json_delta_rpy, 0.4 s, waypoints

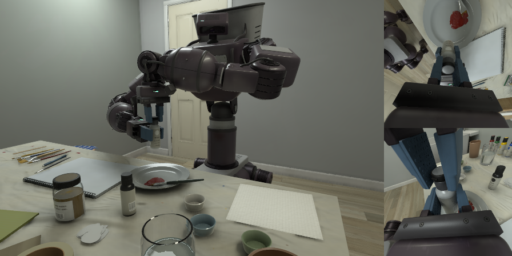R 614 30 147, 21 97 -11, 98 -21 1, 33. L 614 28 199, 0 0 -100, 88 -48 0, 25. Camera 1169 529 318, -83 -53 -20, -54 84 -1

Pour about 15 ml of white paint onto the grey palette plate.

{"right": {"position": {"x": 0.1, "y": 0.3, "z": 1.1}, "rotation": {"roll": 0.5, "pitch": 0.3, "yaw": -8.6}, "grip": 0.26}, "left": {"position": {"x": 0.0, "y": 0.2, "z": 0.8}, "rotation": {"roll": -0.6, "pitch": -0.2, "yaw": 46.5}, "grip": 0.00}}
